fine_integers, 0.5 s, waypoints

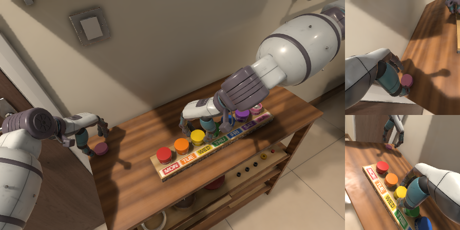R 600 77 70, 0 0 -100, 86 50 0, 40, tips 21 28 153, 30 90 155, 5 88 154. L 772 393 48, 0 0 -100, -70 71 0, 62, tips 22 -17 154, 30 -99 155, 5 -99 154. Camera 245 283 609, 65 -23 -73, -45 -89 -11
59977,7661,6990,-15636,-27245,23,4046,2062,2770,15325,2953,8956,15484,528,8758,15418,77165,39338,4825,-11950,29004,-24,6205,2157,-1653,15356,2985,-9906,15506,534,-9890,15441

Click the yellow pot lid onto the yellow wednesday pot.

60059,7681,5603,-15637,-27245,24,2517,2210,4591,14931,2934,7628,15241,569,8284,15297,77198,39366,4773,-11953,29008,-18,6200,2132,-1615,15358,2979,-9942,15504,536,-9850,15437
